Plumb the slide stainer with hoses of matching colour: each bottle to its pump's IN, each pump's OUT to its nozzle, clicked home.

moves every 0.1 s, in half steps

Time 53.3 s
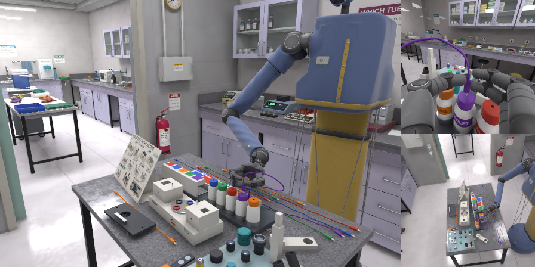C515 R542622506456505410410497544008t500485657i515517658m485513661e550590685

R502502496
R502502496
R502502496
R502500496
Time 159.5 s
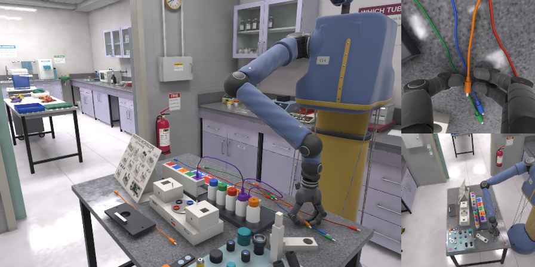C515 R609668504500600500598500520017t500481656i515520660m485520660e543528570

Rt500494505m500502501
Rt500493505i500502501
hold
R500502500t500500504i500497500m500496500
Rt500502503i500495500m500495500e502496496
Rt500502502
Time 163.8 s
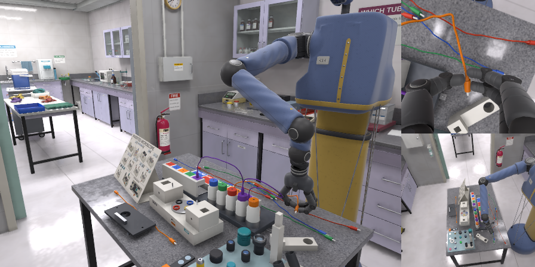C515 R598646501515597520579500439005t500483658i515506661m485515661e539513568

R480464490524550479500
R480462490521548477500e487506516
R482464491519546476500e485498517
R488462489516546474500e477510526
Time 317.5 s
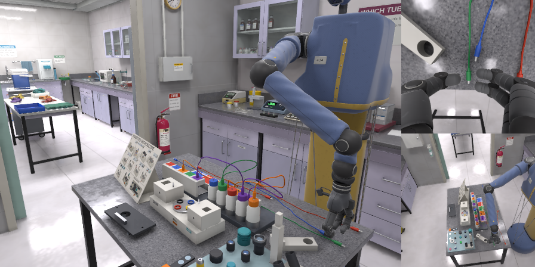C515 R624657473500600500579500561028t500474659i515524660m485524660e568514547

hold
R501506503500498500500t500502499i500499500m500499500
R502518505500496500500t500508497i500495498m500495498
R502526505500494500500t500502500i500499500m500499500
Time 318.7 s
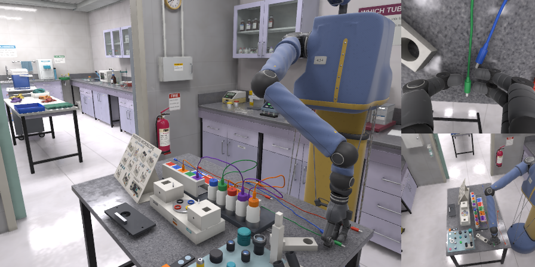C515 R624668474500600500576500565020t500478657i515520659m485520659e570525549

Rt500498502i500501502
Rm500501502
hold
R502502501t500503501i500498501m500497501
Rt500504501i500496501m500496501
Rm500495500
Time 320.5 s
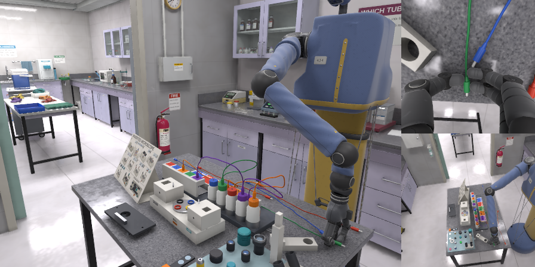C515 R624668474500600500576500564007t500481658i515507660m485515660e570525549

Rt500501500i500500501
Rt500504499i500499499m500498499
Rt500507498i500497498m500495498
Rt500508496i500495497m500494497
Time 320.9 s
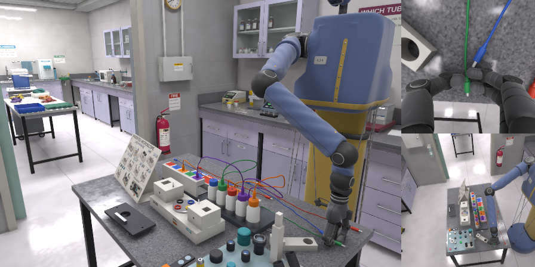C515 R624668474500600500576500565004t500484658i515506659m485514659e570525549

R502498501t500507497m500494498
R502494501
R502486501t500505498i500496498m500495498
R504478502t500503499i500498499m500496499
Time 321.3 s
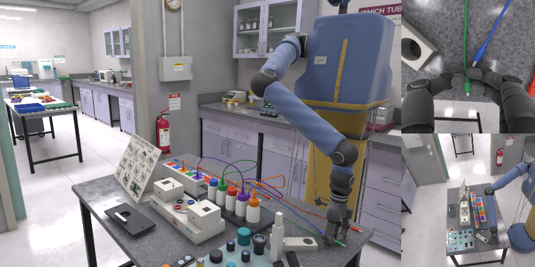C515 R624666474500600499576500564003t500484657i515505659m485514660e570524549

R504474502t500502500i500498500m500497499
R502476501
R500480500t500503499
R500486500m500496499
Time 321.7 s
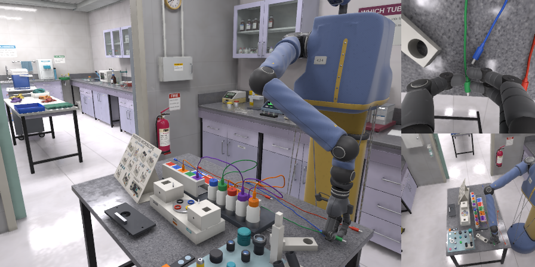C515 R624662474500600499576500565004t500484658i515506660m485514660e568522549

R502492501
hold
hold
R507488504500510500500
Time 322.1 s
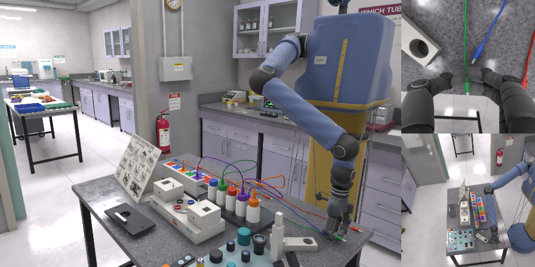C515 R624661474500600499577500564004t500484658i515506660m485514661e568521549

R513478509502524501500
R526470515504538502500
R537468521505548503500t500504498i500497498
R548462529511554505500t500505498i500496498m500495497
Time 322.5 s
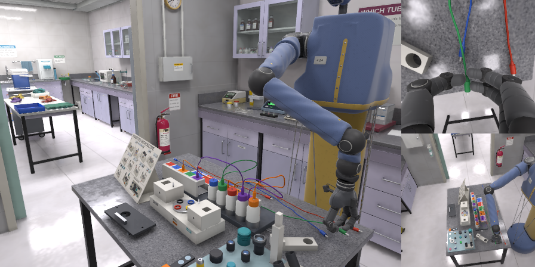C515 R630655478499600502593500538004t500484658i515506660m485514661e567522550

R558458536515558505500m500494497e533508483
R564456542518560505500t500506497i500495498e537490476
R567454545519560503500t500507497m500493497e532462472
R565452549521558499500t500508496i500494497e527442469
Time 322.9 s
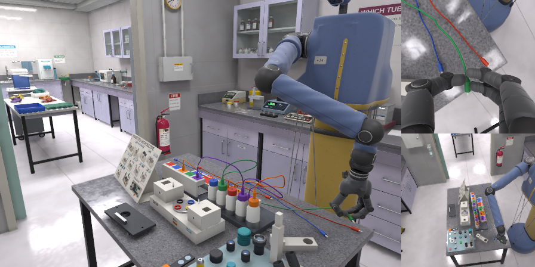C515 R643646487501599514600500493002t500485658i515505660m485514661e573520546

R562452550520556497500m500492496e518436473
R557452551521556495500e503448486
R552450556522556493500e484462501
R545450557521556490500e461490519
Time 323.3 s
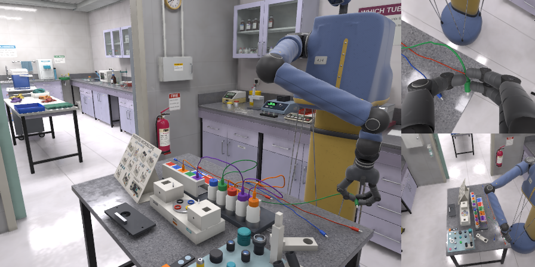C515 R656635499512596525588501453002t500485658i515504660m485514661e573508542

R537448555519556489500e440518539
R530450556518556487500e424540556
R523452557517556484500e417546566
R513456558514556482500
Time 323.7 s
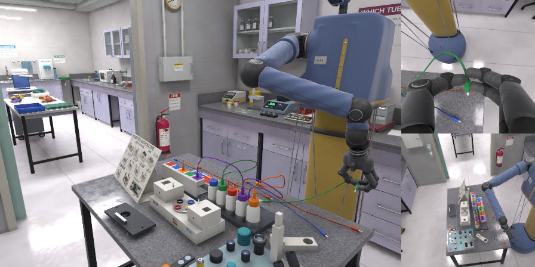C515 R662625511532591526561501421002t500485658i515504660m485514661e558514553

R505456556512554481500
R494458555513552480500
R487460552511552479500
R477464549506550479500e409572640
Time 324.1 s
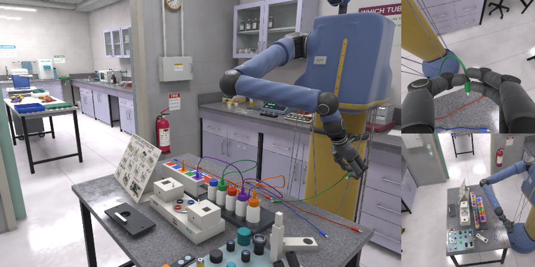C515 R661616522553584515526501403002t500485658i515504660m485514661e538526575

R472468546504548479500
R466472545504546479500
R459474544501546480500
R451476543501546480500
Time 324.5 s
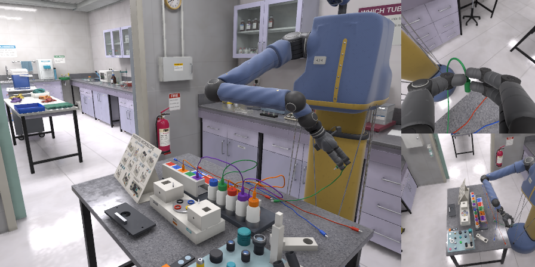C515 R652610531566575495491501400002t500485658i515504660m485514661e522538607

R447480543498544481500
R441482542496544482500
R437484540496544482500e464516681
R433486540493542483500e474508682
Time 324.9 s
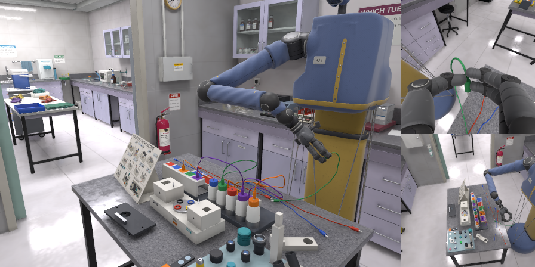C515 R639606539569566471460502409002t500485658i515504660m485514661e512544643

R429490538492540485500e485504683
R425492538490540484500e497498682
R418494537489542486500e506490683
R414498537488544487500e515482678
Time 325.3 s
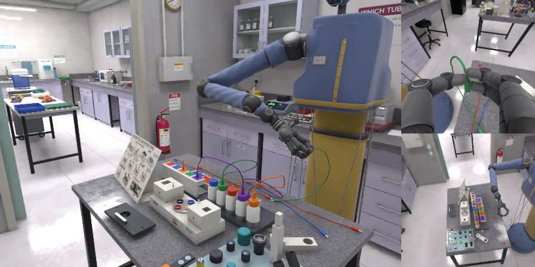C515 R621604547563556446434502425002t500485658i515504660m485514661e511544680

R409500537487542486500e522474668
R408502536486542488500e527470653
R407506533485540490500e529468636
R408508531486540493500e530466617
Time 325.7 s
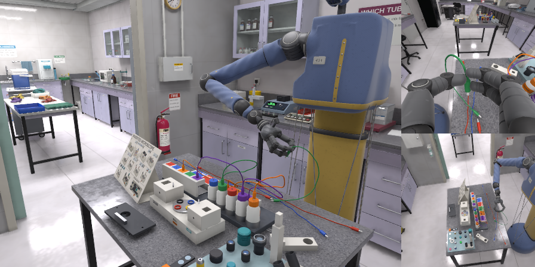C515 R600605554548546425415503448002t500485658i515504660m485514661e516538711

R406510531486538493500e530468600
R406512531485538495500e530472587
R404516530484538496500e528478573
R404518530484538496500e525484557
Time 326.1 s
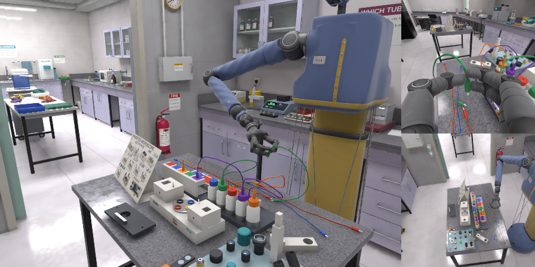C515 R579607560527536411404503472002t500485658i515504660m485514661e521532729

R407522529484538496500
R406524526485536499500
R407526524485536499500
R407530524484536501500
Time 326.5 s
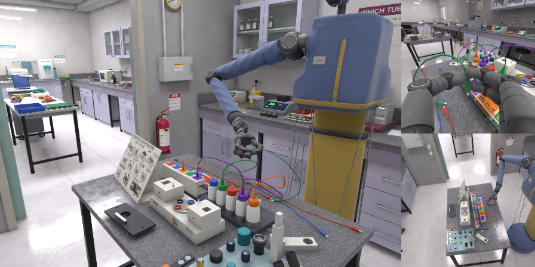C515 R557612566504526403400504497002t500485658i515504660m485514661e526532737

R409534523483536503500
R409536521485536503500e519540498
R411540520485536503500e519550489
R412546518485532503500
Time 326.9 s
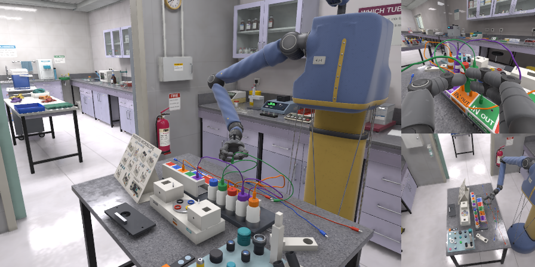C515 R536620571480515403402503521002t500485658i515504660m485514661e530539737

R416554515485520503500
R420556511487510504500
R436558506489504503500t500506497m500493497
R453552501494502504500i500496498
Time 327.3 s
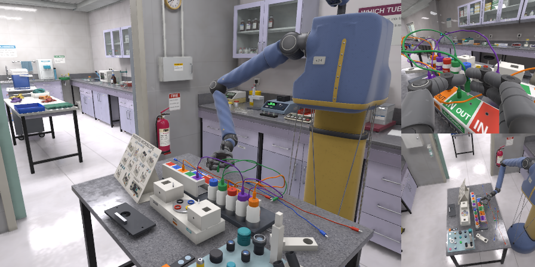C515 R520632573474505404404504526002t500485658i515504660m485514661e533549734

R472542497
R487532495500502500500t500507496i500495497m500492496
R496522495t500505498i500496498m500494497
R499514497t500504499i500498499m500495498e499510488
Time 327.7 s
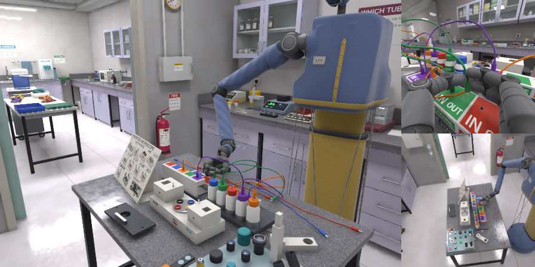C515 R516638572473505404404504527002t500485659i515504660m485514661e535555731

R501508498
Rt500504498
Ri500497498
hold
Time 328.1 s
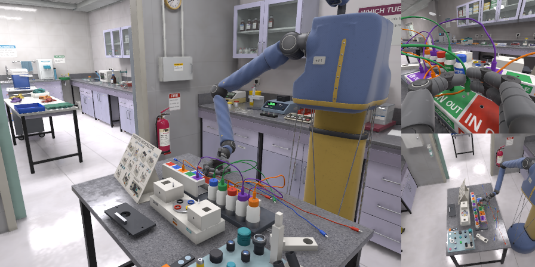C515 R516639572473505404404504527003t500485659i515505660m485514661e535555730

hold
hold
hold
R503496499
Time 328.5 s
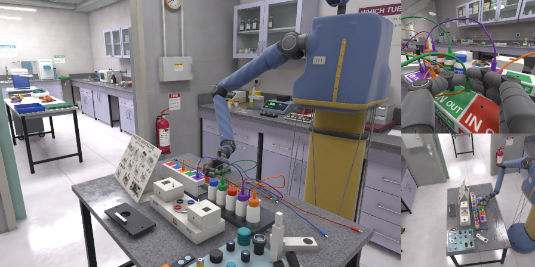C515 R516639572473505404404504527003t500485659i515505660m485514661e535555730

hold
R504496500
hold
hold
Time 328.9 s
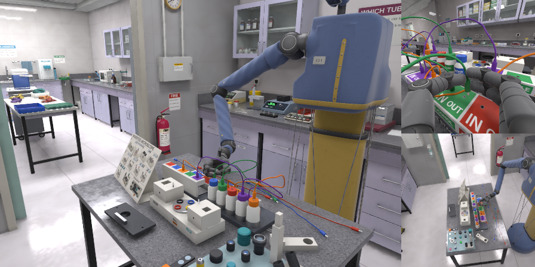C515 R516639572473505404404504527003t500485659i515505660m485514661e535555730

hold
hold
hold
R508500497
R515504497
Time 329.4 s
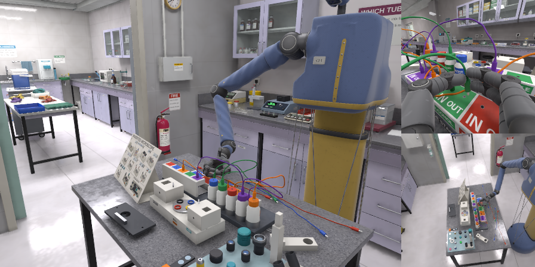C515 R517639572473505404404504527003t500485659i515505660m485514661e535556729

R513506496
R510506494
R505506494
R502504496
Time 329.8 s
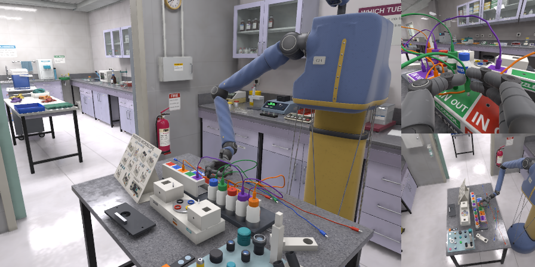C515 R519641570473505404404504527003t500485659i515505660m485514661e536558728

R499500497
R502500496
R502500496
R502502496
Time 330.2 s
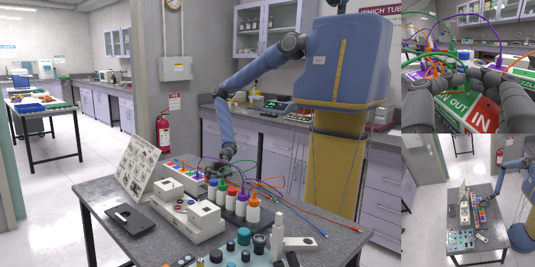C515 R518642570473505404404504527003t500485659i515505660m485514661e536559728

R502502496
R502502496
hold
hold
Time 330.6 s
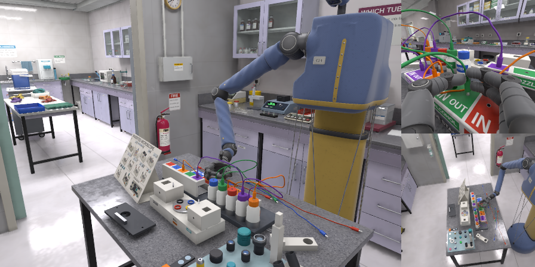C515 R518643569473505404404504527003t500485659i515505660m485514661e536559727

Rt500505497i500496498m500494497
Ri500497498
Ri500496498
Rt500506497m500493497
R503498499i500495497m500492496
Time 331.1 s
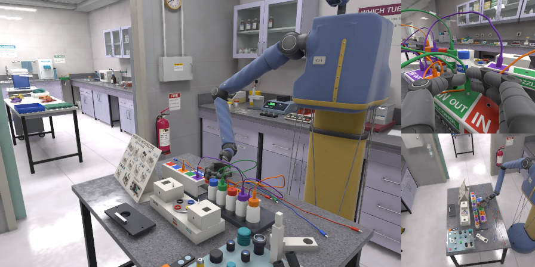C515 R518643569473505404404504527002t500485659i515504660m485514661e536559727

R502500496t500507496
Rt500508496i500494497m500491496
R502500496
hold
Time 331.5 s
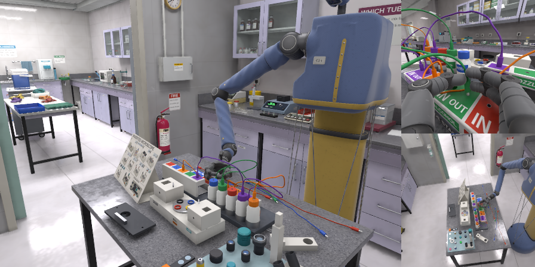C515 R518643569473505404404504527002t500485659i515504660m485514661e536560727

R503500499
hold
hold
hold
